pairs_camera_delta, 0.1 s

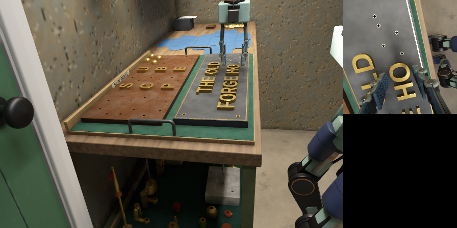R 212 -189 947, 9 88 46, 96 4 -26, 51. Base. Camera 1202, -9 -89 -46

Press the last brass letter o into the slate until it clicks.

position x=+0 y=-1 z=+0 rotation rx=-0.1 ry=+0.1 rz=+0.0 grip=-21 | base forward=+0 left=+0 turn_left=+0.0
